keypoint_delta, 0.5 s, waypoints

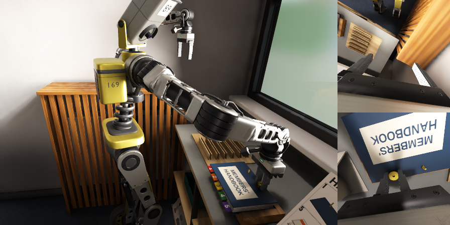R 358 501 542, 0 100 0, -15 0 99, 23. L 93 123 1131, 0 100 0, -42 0 91, 110. Base. Camera 590, 1 39 92, 100 -4 0

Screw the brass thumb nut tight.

R501499499476500531522500468 L500500500 B500500500
